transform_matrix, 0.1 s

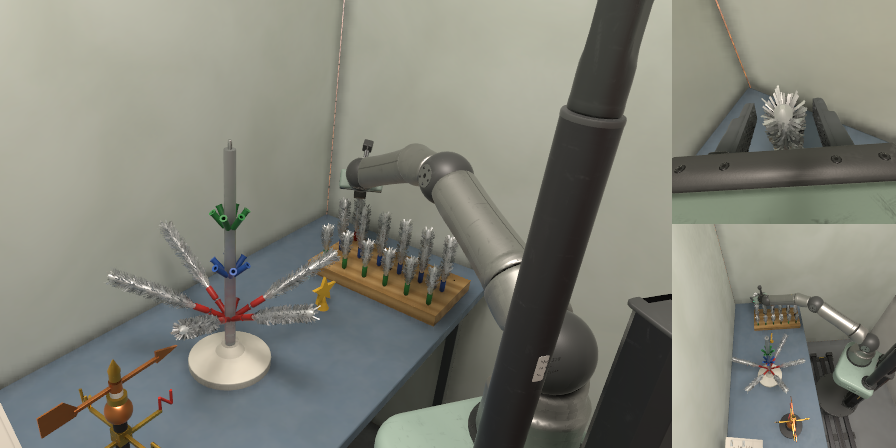R 923 -85 166, 79 -36 -50, -41 -91 1, 58. Base. Camera -441 520 787, 83 -33 -45, -33 -94 8
matrix: 0.461 -0.408 0.788 0.923 -0.201 -0.913 -0.356 -0.085 0.865 0.006 -0.502 0.166; gripper: 0.058
base: 0.000 0.000 0.000

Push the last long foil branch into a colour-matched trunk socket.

matrix: 0.459 -0.409 0.789 0.923 -0.208 -0.913 -0.352 -0.085 0.864 -0.003 -0.504 0.166; gripper: 0.028
